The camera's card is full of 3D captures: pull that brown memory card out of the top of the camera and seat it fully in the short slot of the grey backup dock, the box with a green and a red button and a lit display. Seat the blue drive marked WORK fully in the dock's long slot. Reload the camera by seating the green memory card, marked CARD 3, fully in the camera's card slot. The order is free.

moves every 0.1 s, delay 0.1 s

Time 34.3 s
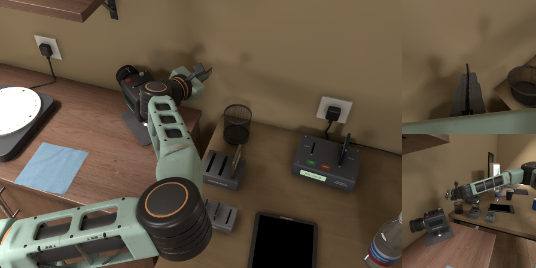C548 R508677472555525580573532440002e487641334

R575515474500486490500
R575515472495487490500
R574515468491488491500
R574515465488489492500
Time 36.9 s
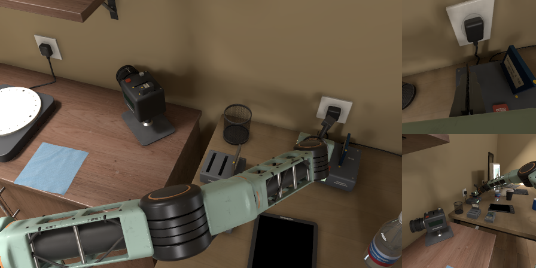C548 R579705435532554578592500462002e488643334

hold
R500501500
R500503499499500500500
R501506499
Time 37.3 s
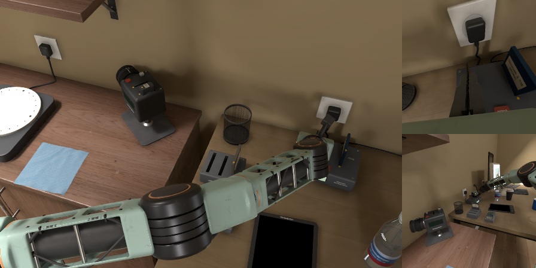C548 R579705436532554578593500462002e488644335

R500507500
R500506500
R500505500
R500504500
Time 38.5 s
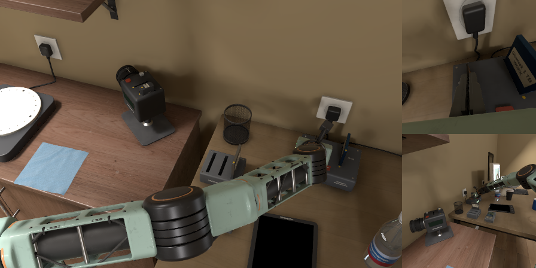C548 R579711436532555577593500462002e488647335

R500507500
R500506500
R500505500
R500504499
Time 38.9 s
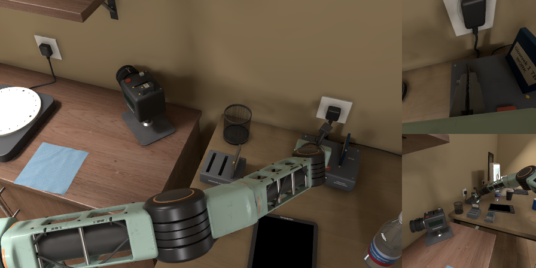C548 R579713436532555577593500462002e489649336

R500504499
R500504499
R499499500
hold
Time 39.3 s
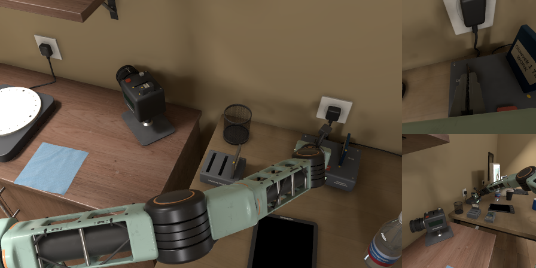C548 R579714436532555577593500462002e489649336

R498499501
R500499500
hold
hold
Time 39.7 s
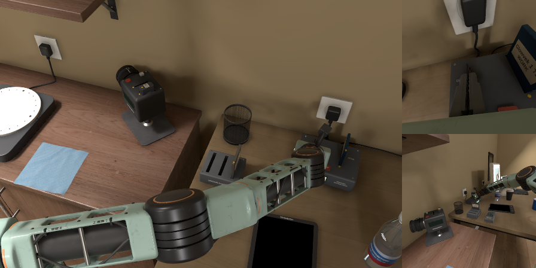C548 R579714436532555577593500462002e489649336

R500500499500500500510
R499500500500500500507
hold
hold
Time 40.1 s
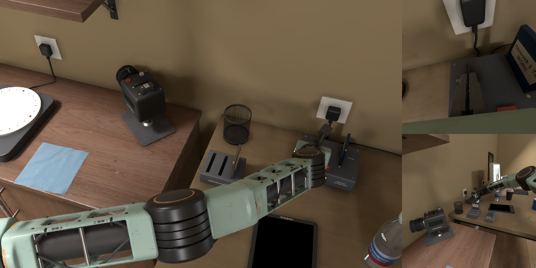C548 R579714436532555577593500462006e489649336

hold
hold
R500494500
R500486500
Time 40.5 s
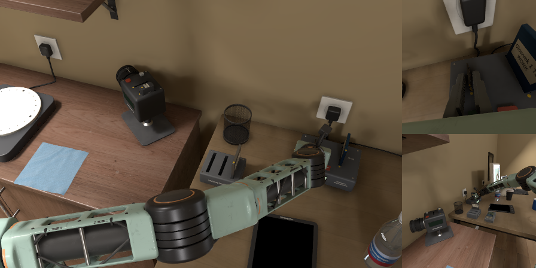C548 R579714436532555577593500462013e489649336

R499474500500500500540
R499462500
R487455498497494499500
R466454495493483497500
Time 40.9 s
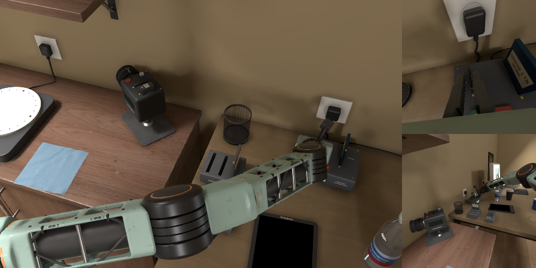C548 R579705436531555577593500462017e487641336

R443461490489472494500
R427472483486464493500e486459474
R419484476485459492500
R418491468484457492500
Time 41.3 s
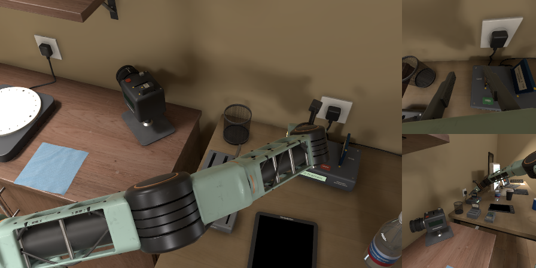C548 R564694433515562577599492487053e484630330

R419495461485456492500
R422498453485455493500e484472477
R426502446485455494500e485476478
R431506440485455495500e485478480
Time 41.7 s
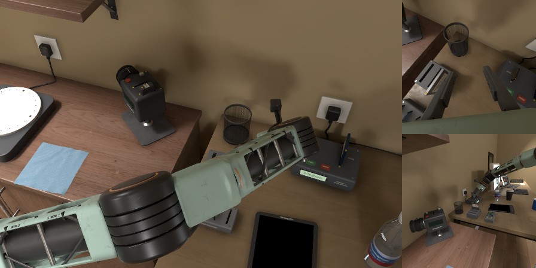C548 R537691421486575565592484537053e478618322

R436513435485456496500e486481483
R442520431484457497500e488485485
R453531435486462498500
R465541445488469499500
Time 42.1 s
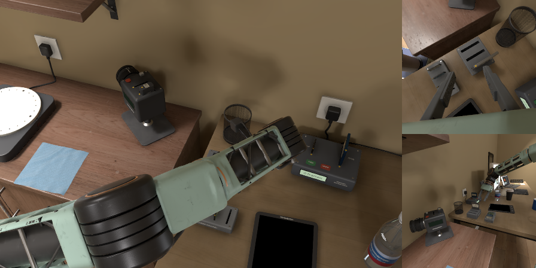C548 R515695400465585538561490579053e473611315

R477544461492478500500
R486540476494486500500
R493527487
R497515494
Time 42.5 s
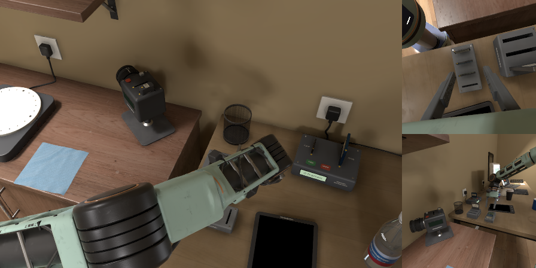C548 R505710384457589516534499594053e474613313

hold
hold
hold
hold
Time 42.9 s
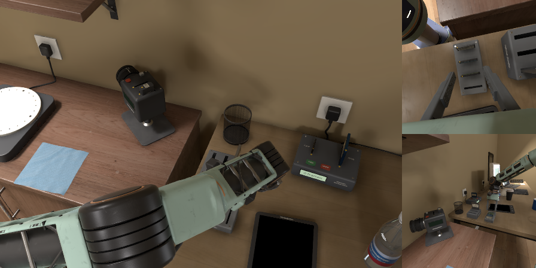C548 R505712384457589515533500594053e475614313

R499504500
R499509500
R499514500e506510499
R500517501
R500515500
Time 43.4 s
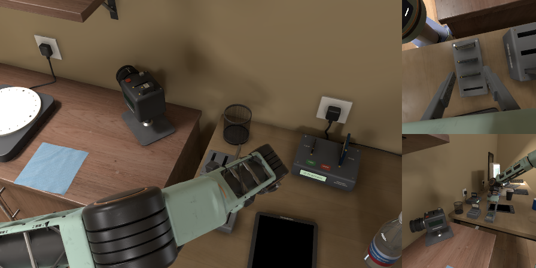C548 R505716384457589515533500594053e476616313

R500512500
hold
hold
hold
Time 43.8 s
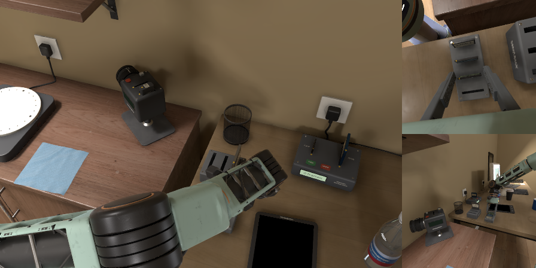C548 R505719384457589515533500594053e477618314

R500500500500500500460
R500500500500500500460
R500500500500500500460
R499499500500500500460
R499499500500500500490
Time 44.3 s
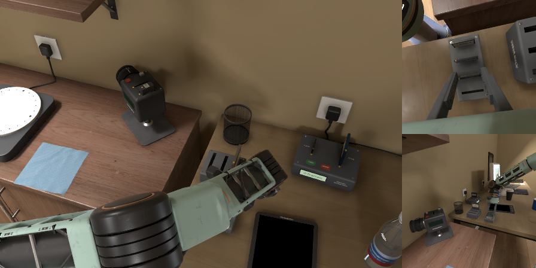C548 R505720384457589515533500594042e477618314

R500499500500500500490
R500500500500500500490
hold
hold
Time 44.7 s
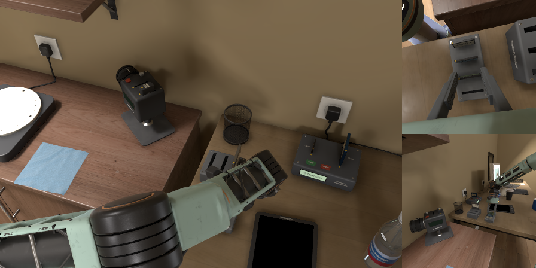C548 R505720384457589515533500594042e477618314

hold
hold
hold
R500491500
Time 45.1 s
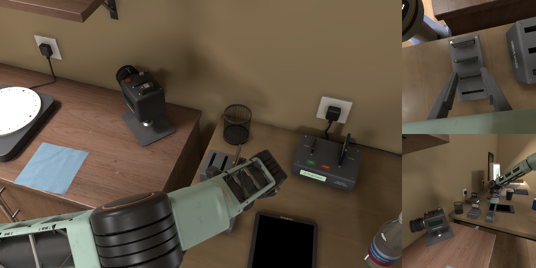C548 R505720384457589515533500594042e477618314

R500480500
R499466500
R497456503500501499500e486477498
R489454519499505498500e483472506
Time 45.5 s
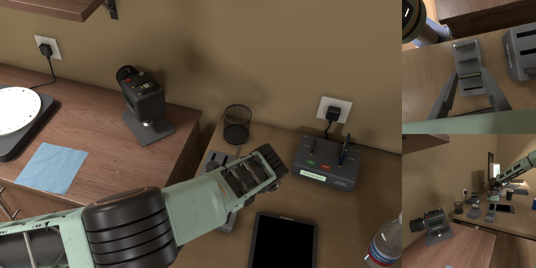C548 R505711384458589515533500594042e474613313

R480458538497509497500e481468518
R470465557496512496500e481467531
R466470566497514495500e480469537
R464472568498515496500e479472537
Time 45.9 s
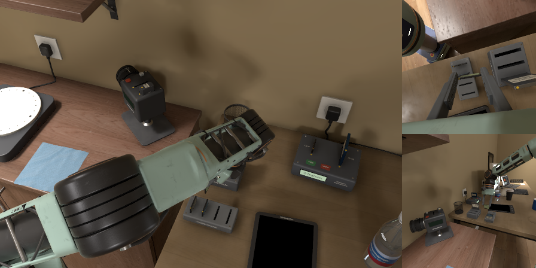C548 R498699397462591516543502590042e469605318

R464470567499515496500e478474536
R464467565500515497500e478475534
R464465565501515498500e477477533
R463465565502514499500e478480533
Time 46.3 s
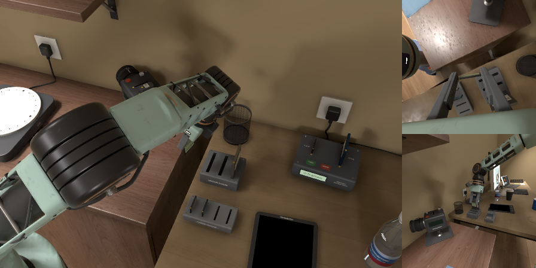C548 R486689419470593521558501582042e462595331

R463466566502514500500e479484534
R461468567502514501500e480488535
R460471567503514501500e482491535
R458478568504513502500e484496537
